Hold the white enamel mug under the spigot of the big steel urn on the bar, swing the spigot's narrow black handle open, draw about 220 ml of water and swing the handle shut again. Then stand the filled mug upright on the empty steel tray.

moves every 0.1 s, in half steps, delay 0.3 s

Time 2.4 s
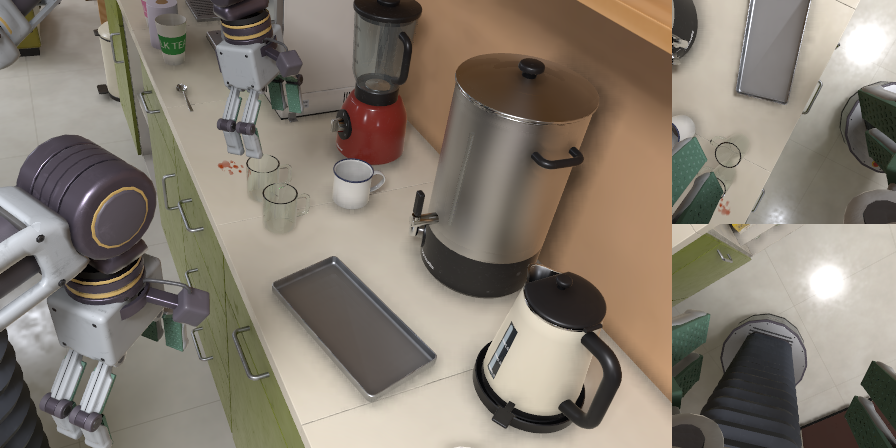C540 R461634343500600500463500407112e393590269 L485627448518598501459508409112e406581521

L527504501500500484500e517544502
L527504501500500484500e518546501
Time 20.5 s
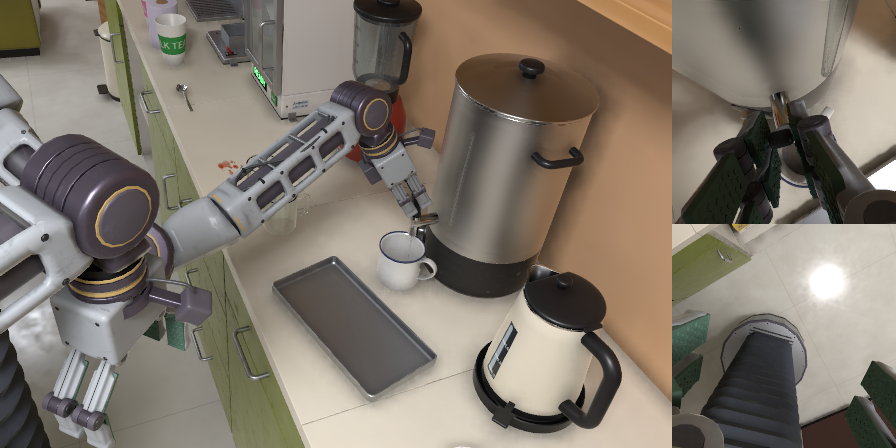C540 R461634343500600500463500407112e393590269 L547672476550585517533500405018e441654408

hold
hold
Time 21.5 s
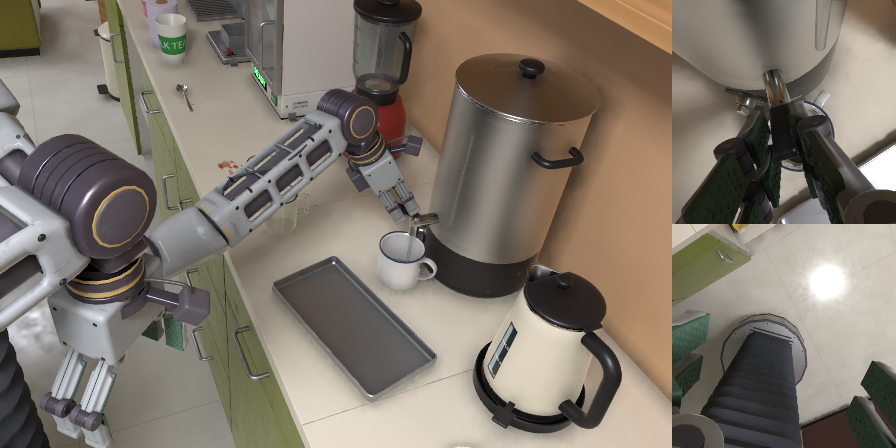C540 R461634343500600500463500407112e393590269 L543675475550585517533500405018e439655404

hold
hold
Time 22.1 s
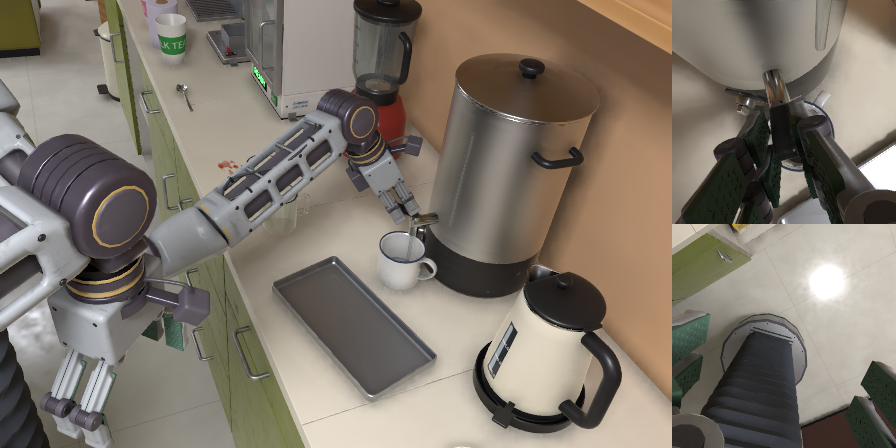C540 R461634343500600500463500407112e393590269 L543675475550585517533500405018e439655404

hold
hold
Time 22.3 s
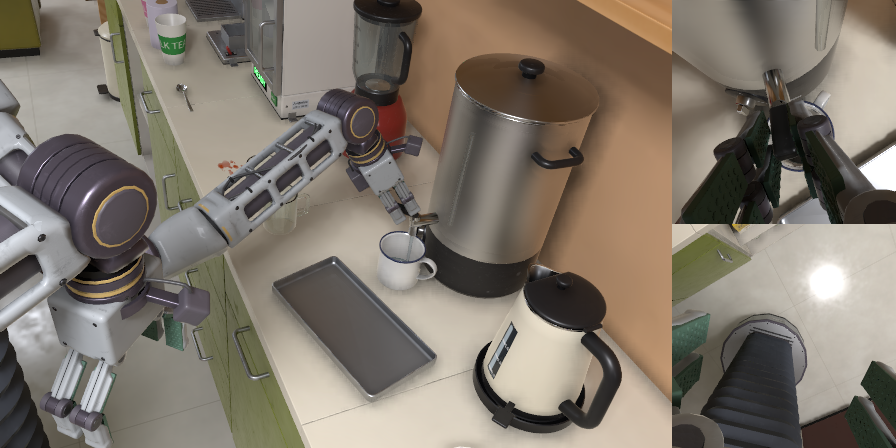C540 R461633343500600500463500407112e393590269 L543675475550585517533500405018e439655404

hold
hold
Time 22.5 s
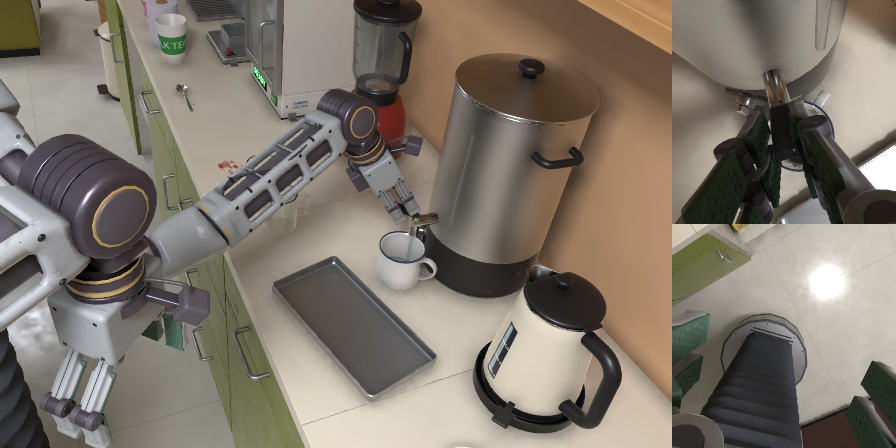C540 R461633343500600500463500407112e393590269 L543675475550585517533500405018e439655404

hold
hold
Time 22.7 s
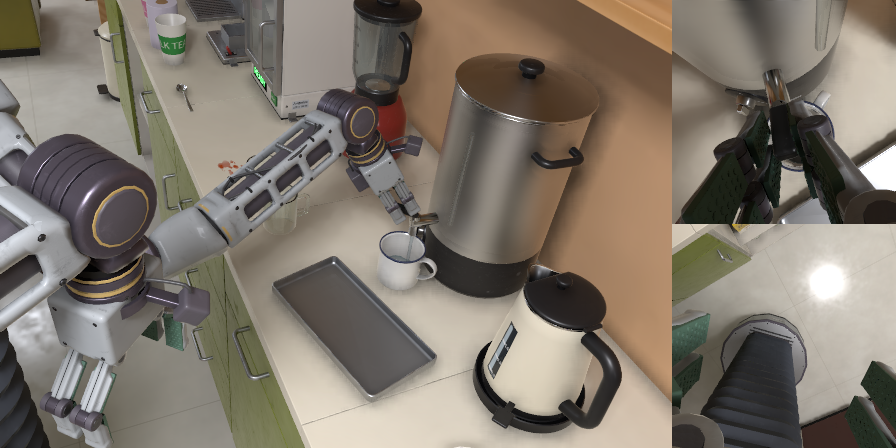C540 R461633343500600500463500407112e393590269 L543675475550585517533500405018e439655404

hold
hold
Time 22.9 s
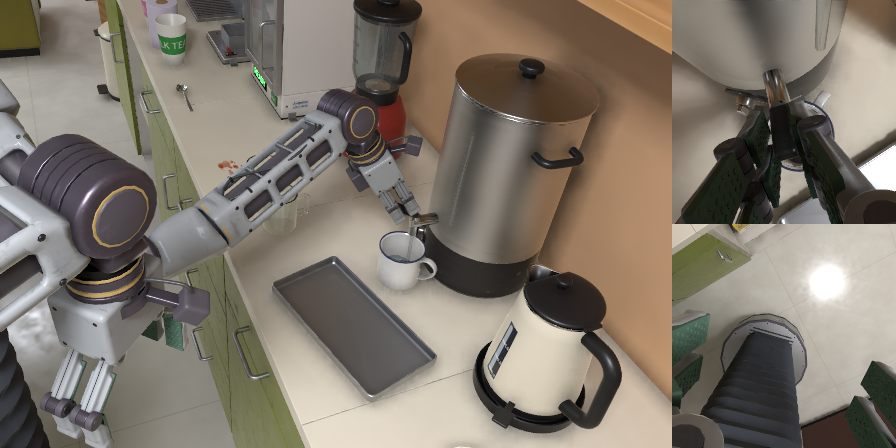C540 R461633343500600500463500407112e393590269 L543675475550585517533500405018e439655404

hold
hold
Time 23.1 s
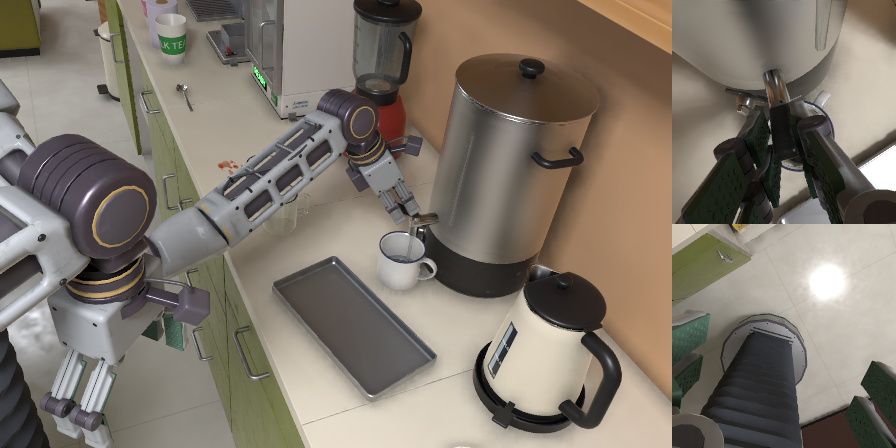C540 R461633343500600500463500407112e393590269 L543675475550585517533500406018e439655404

hold
hold
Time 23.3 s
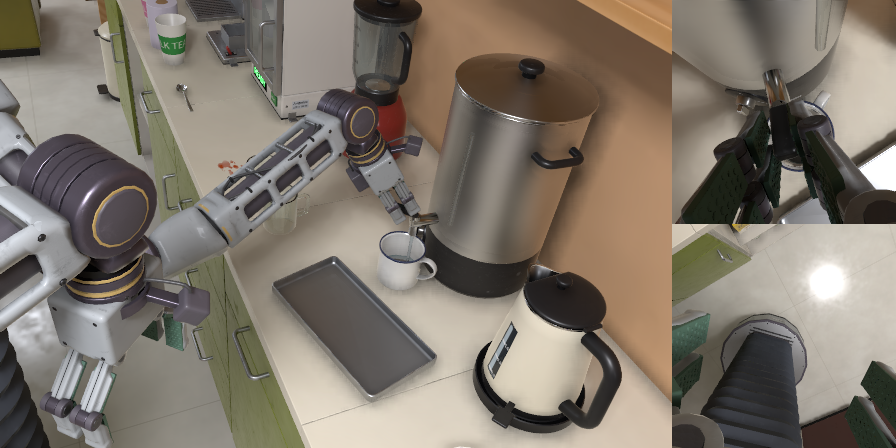C540 R461633343500600500463500407112e393590269 L543675475550585517533500406018e439655404

hold
hold
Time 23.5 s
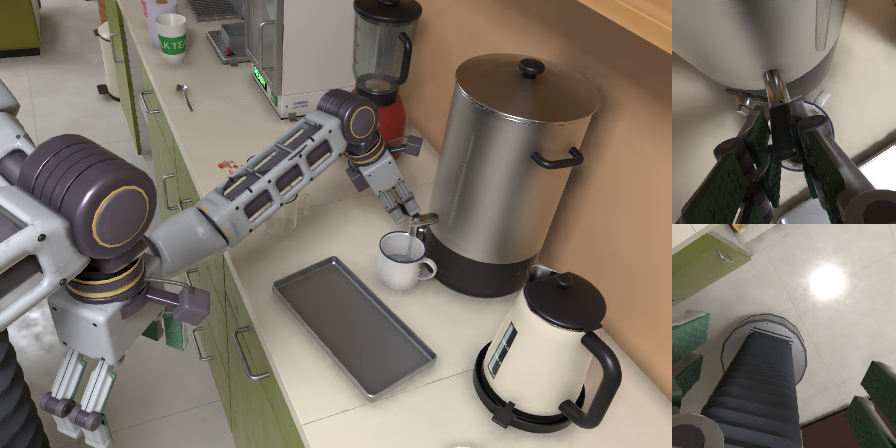C540 R461633343500600500463500407112e393590269 L543675475550585517533500406018e439655404

hold
hold
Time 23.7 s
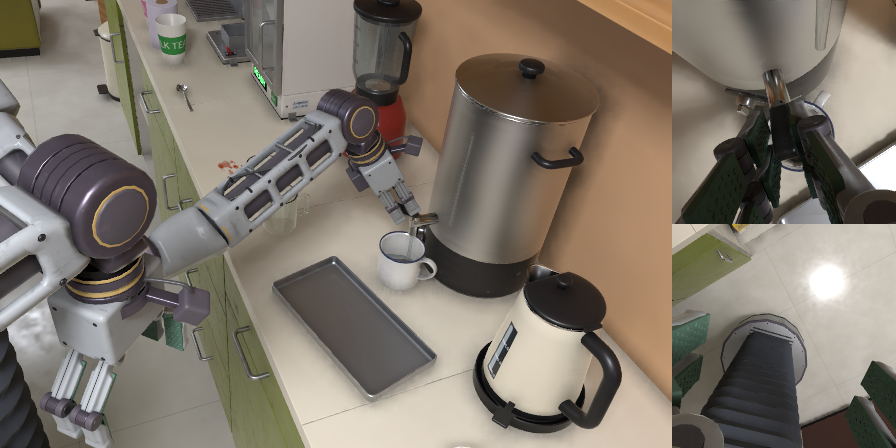C540 R461633343500600500463500407112e393590269 L543675475550585517533500406018e439655404

hold
hold
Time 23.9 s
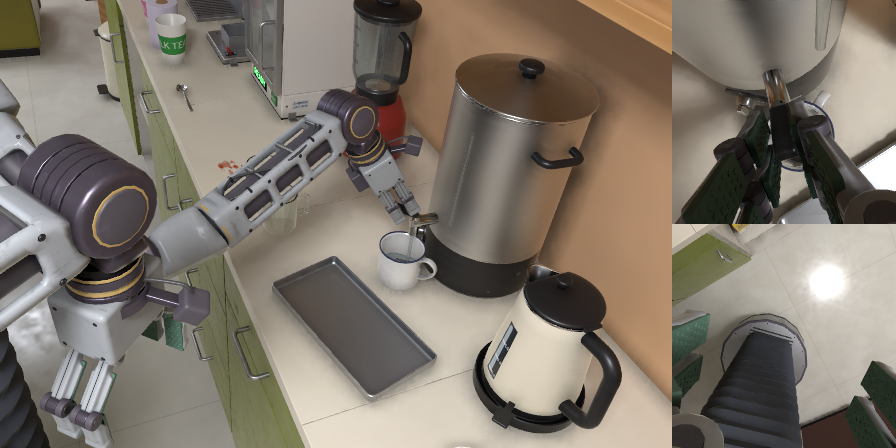C540 R461633343500600500463500407112e393590269 L543675475550585517533500406018e439655404

hold
hold
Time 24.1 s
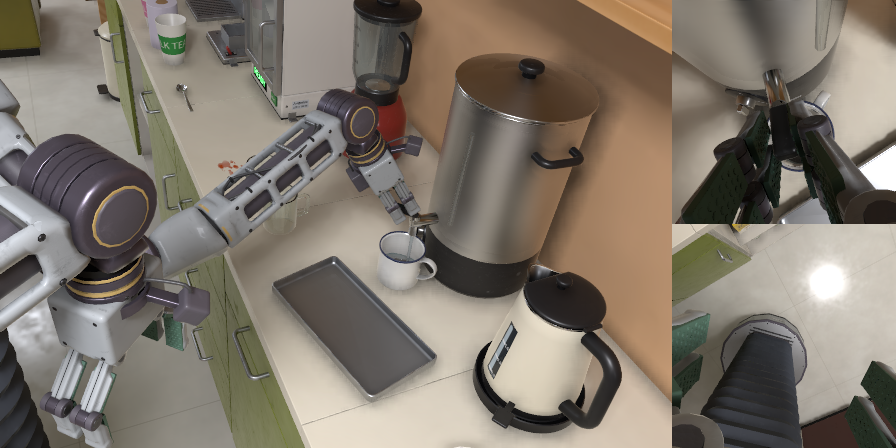C540 R461633343500600500463500407112e393590269 L543675475550585517533500406018e439655404

hold
hold
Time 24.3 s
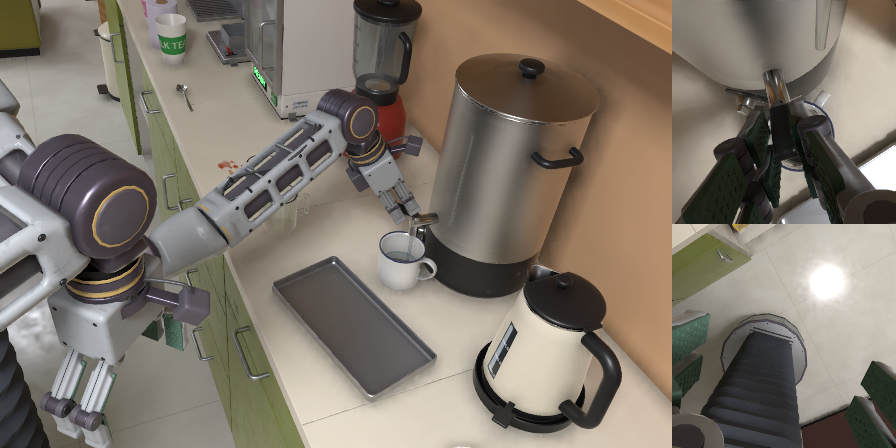C540 R461633343500600500463500407112e393590269 L543675475550585517533500406018e439655404

hold
hold
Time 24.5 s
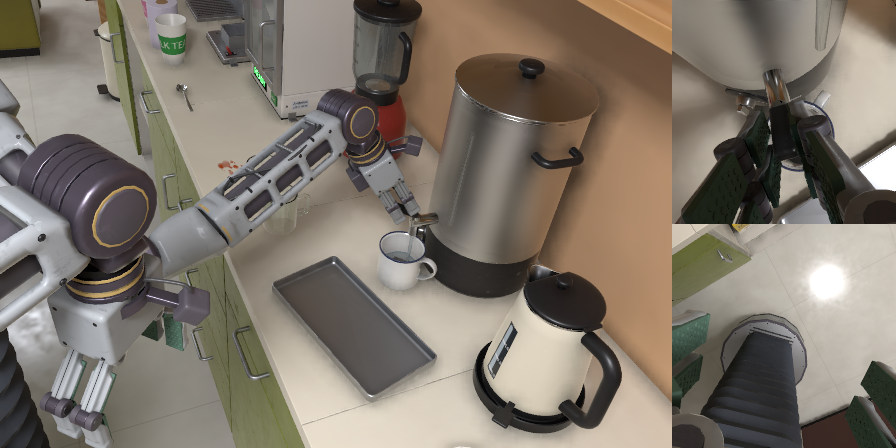C540 R461633343500600500463500407112e393590269 L543675475550585517533500406018e439655404

hold
hold
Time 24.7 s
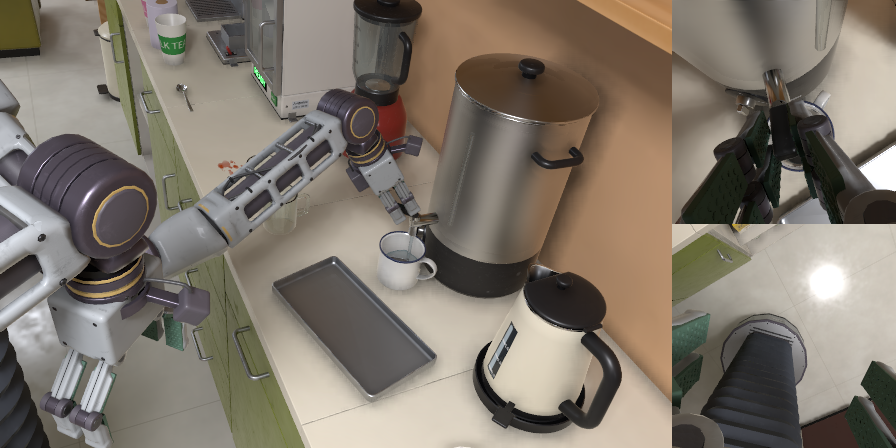C540 R461633343500600500463500407112e393590269 L543675475550585517533500406018e439655404

hold
hold
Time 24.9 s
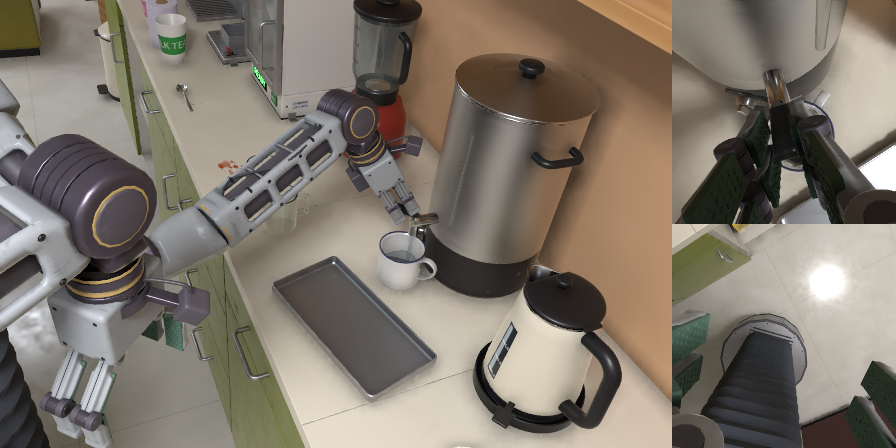C540 R461633343500600500463500407112e393590269 L543675475550585517533500406018e439655404

hold
hold
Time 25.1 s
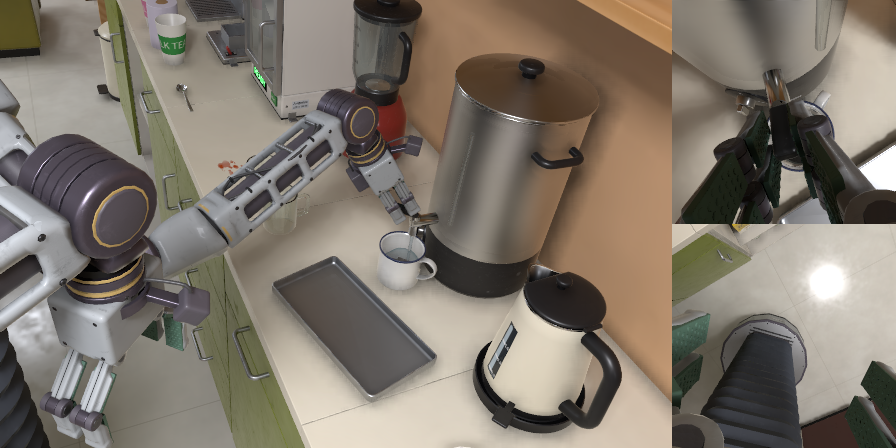C540 R461633343500600500463500407112e393590269 L543675475550585517533500406018e439655404

hold
hold
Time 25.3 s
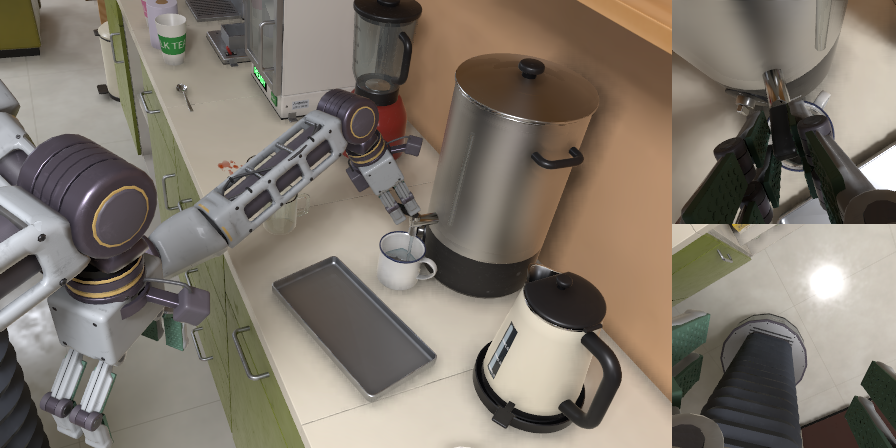C540 R461633343500600500463500407112e393590269 L543675475550585517533500406018e439655404

hold
hold
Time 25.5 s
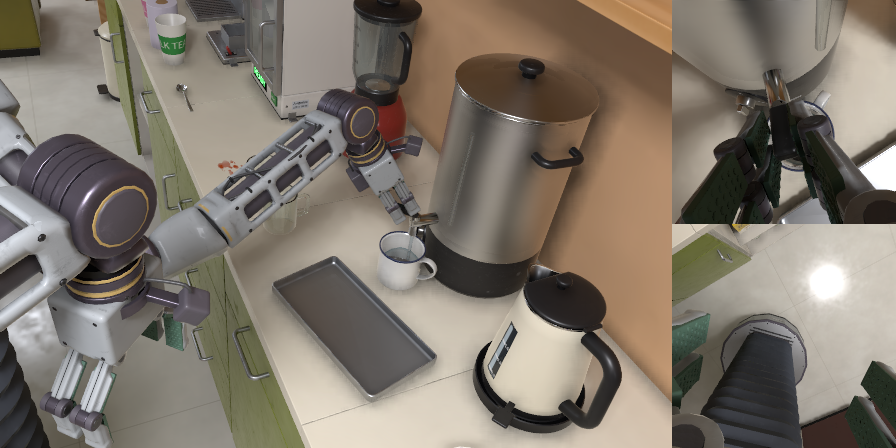C540 R461633343500600500463500407112e393590269 L543675475550585517533500406018e439655404

hold
hold
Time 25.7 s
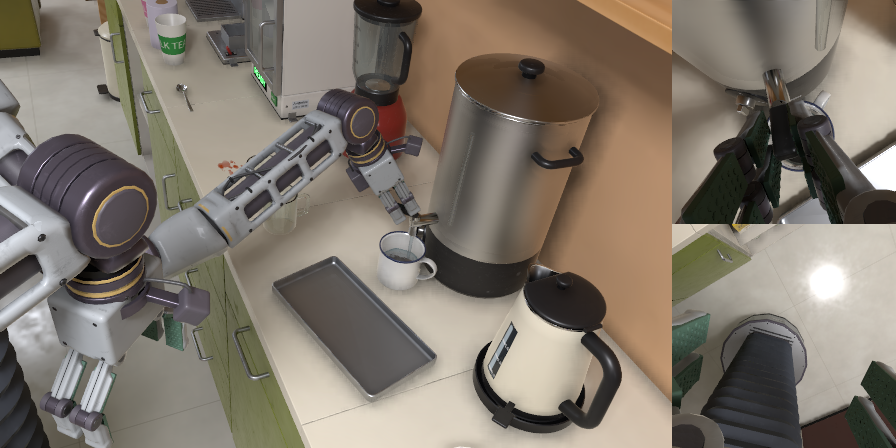C540 R461633343500600500463500407112e393590269 L543675475550585517533500406018e439655404

hold
L491504495
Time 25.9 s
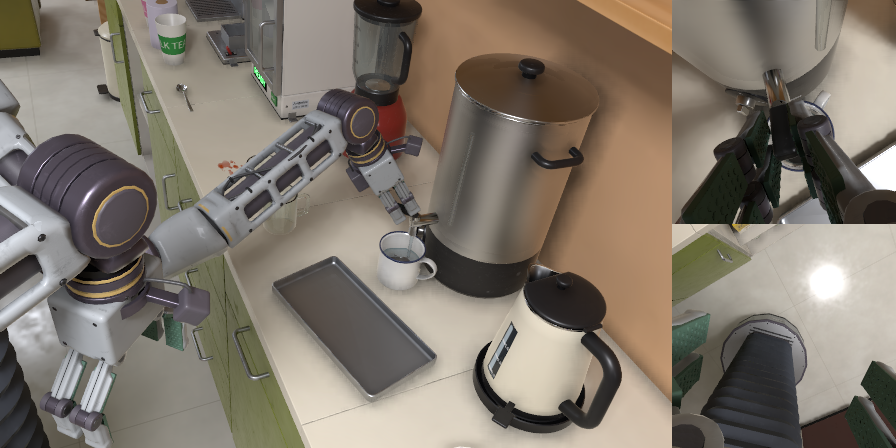C540 R461633343500600500463500407112e393590269 L543675475550585517533500406018e439655404

L496496498
L504488500
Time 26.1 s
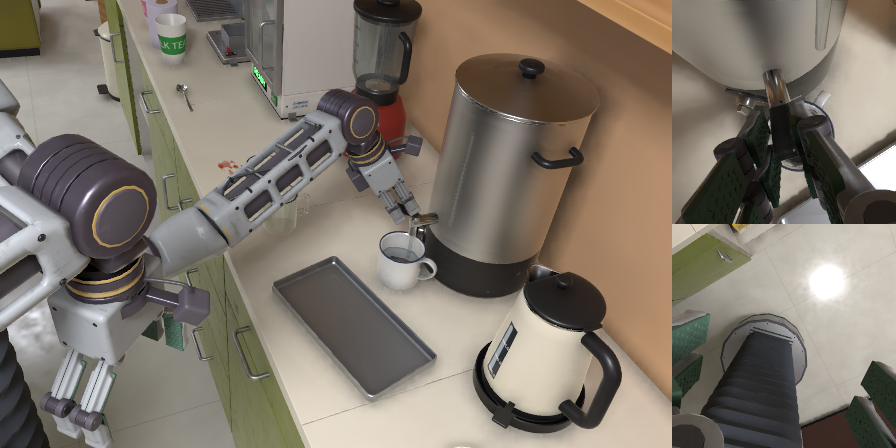C540 R461633343500600500463500407112e393590269 L543675475550585517533500406018e439655404

L519480506
L534474512
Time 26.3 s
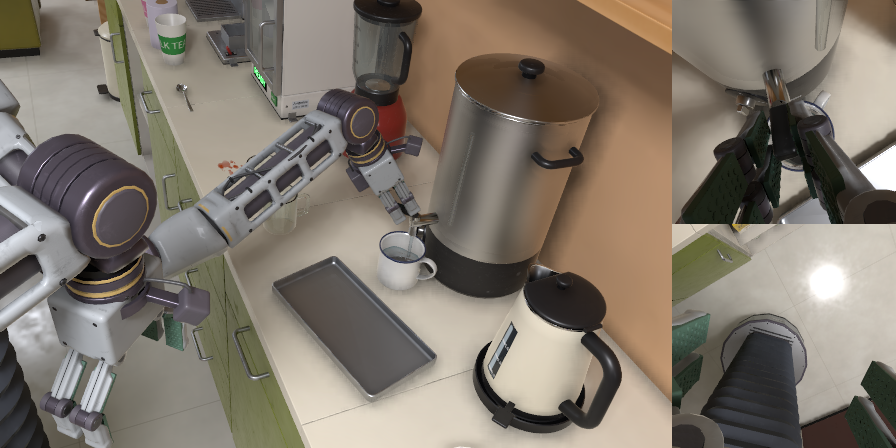C540 R461633343500600500463500407112e393590269 L543675475550585517533500406018e439655404

L541482513500500496505
L531492510499500497504
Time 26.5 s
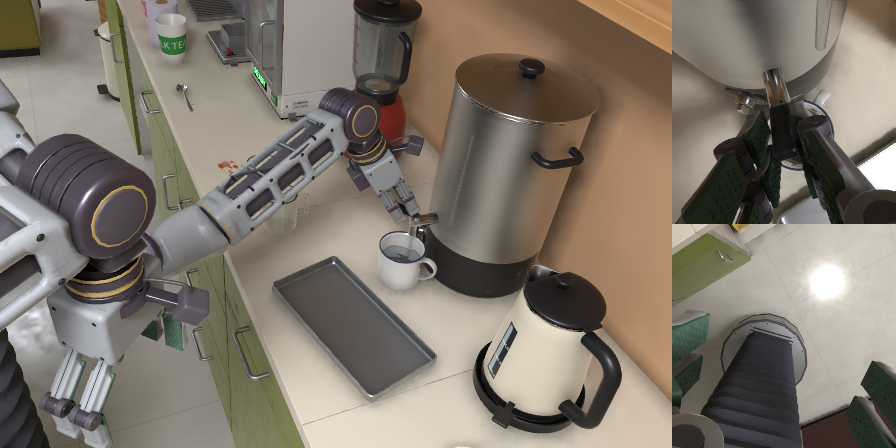C540 R461633343500600500463500407112e393590269 L543674475548586517533500406018e440654405

L516496504
L510498503500500496510
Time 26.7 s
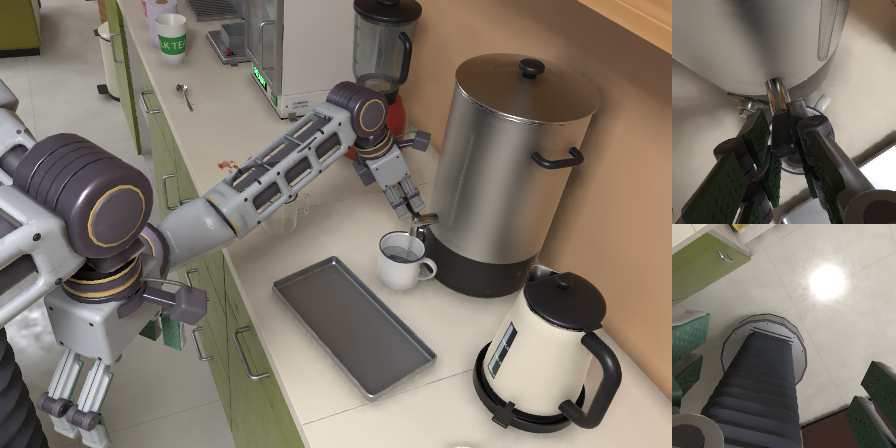C540 R460633343500600500463500407112e393590269 L545673476548586516533500405018e442652408

L509498505500500496509
hold
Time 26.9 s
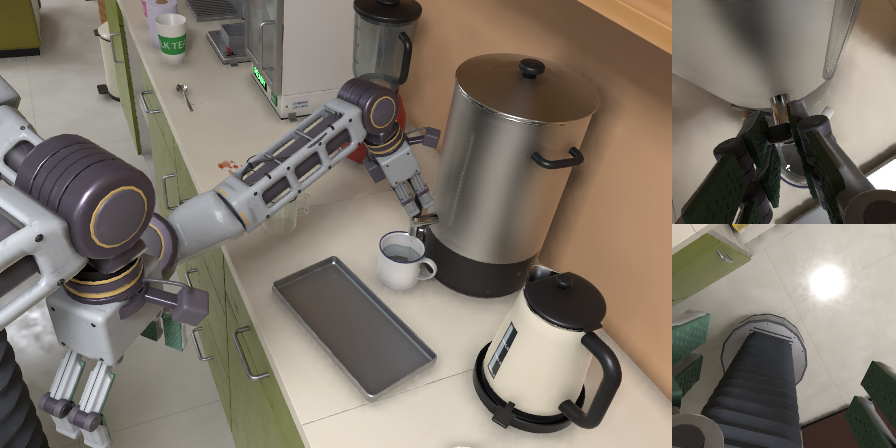C540 R461633343500600500463500407112e393590269 L549672477547587517533500406018e444651410

L499498502501500498500
L490494497501500498540
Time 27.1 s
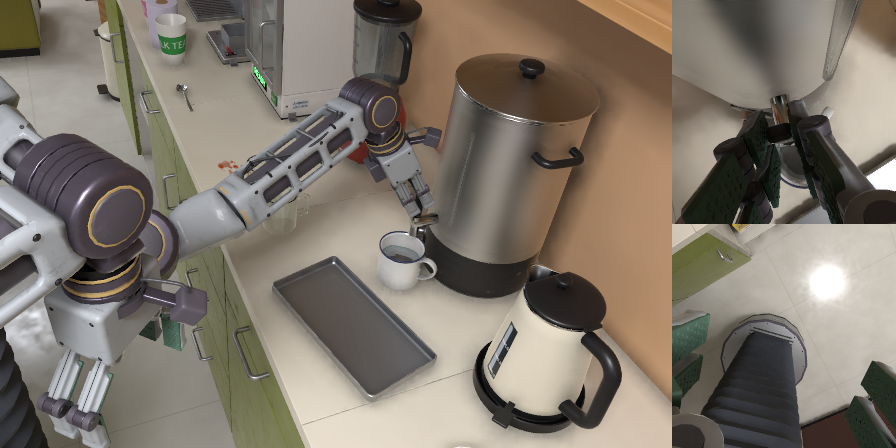C540 R460633343500600500463500407112e393590269 L549672477547587516533500406018e445651411

L475498491501500498540
L462506486501500498540
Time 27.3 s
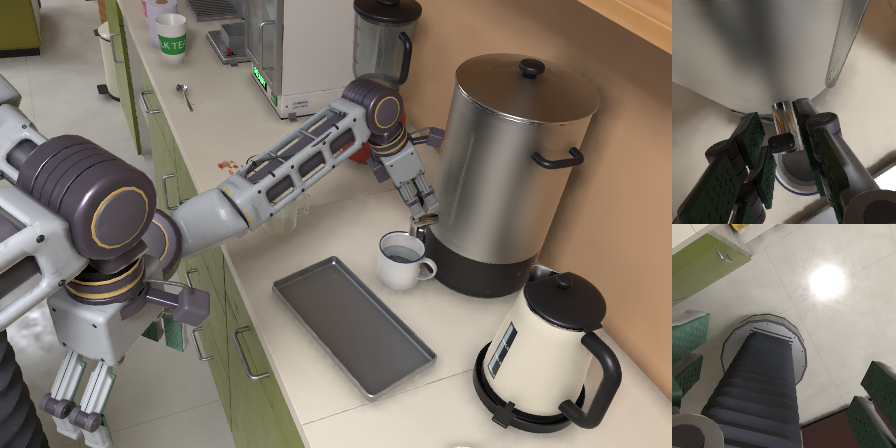C540 R461634343500600500463500407112e393590269 L551672478548586516533500406027e445651411

L457512483500500500540
L460512485500500500540
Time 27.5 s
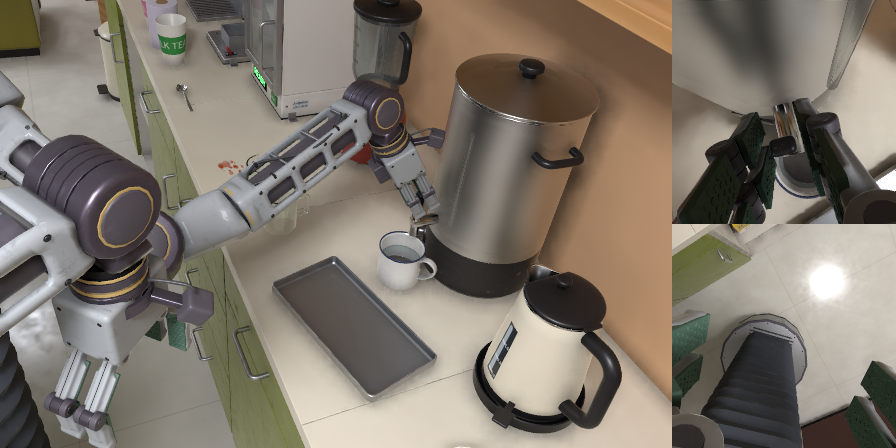C540 R461634343500600500463500407112e394590269 L551672478548586517533500406029e445651411

L474508490500500500532
hold
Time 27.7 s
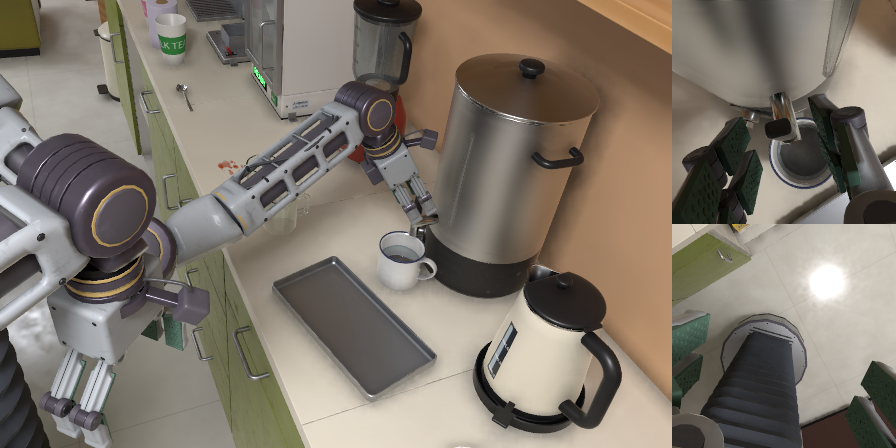C540 R461633343500600500463500407112e393590269 L548673477549586517533500406051e442653408

hold
L497496501
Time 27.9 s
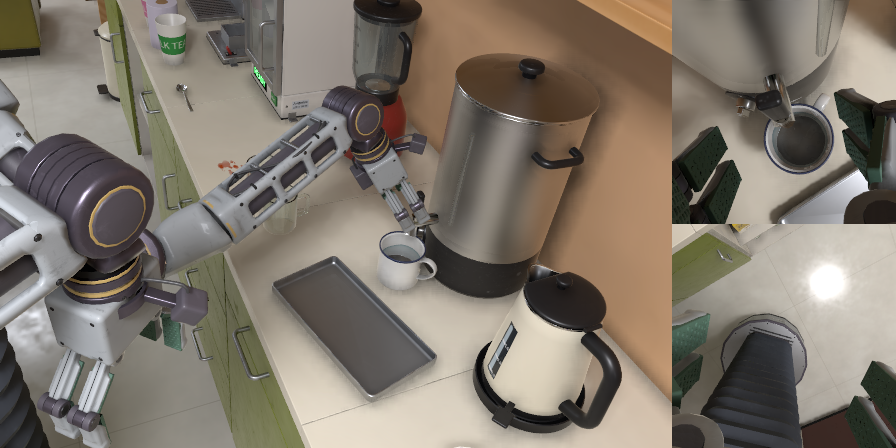C540 R461633343500600500463500407112e393590269 L543674475549586517533500405094e439655405

hold
hold
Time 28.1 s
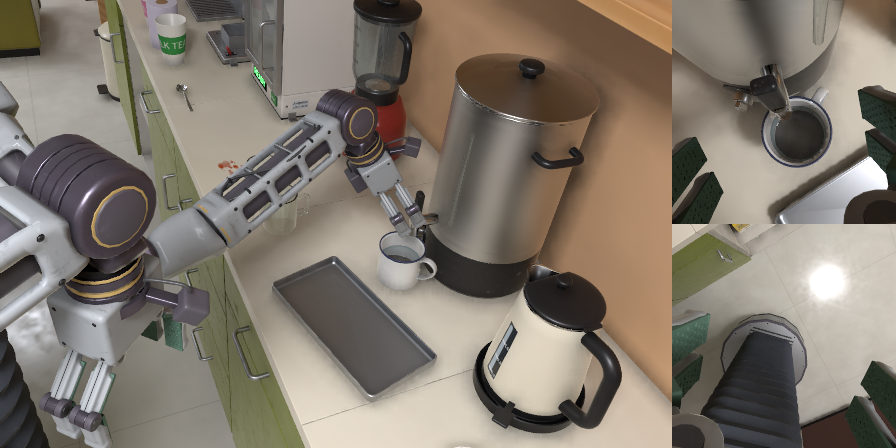C540 R461633343500600500463500407112e393590269 L542675474549585517533500406112e438656405

L496506498500504500500
L498520499501512498500
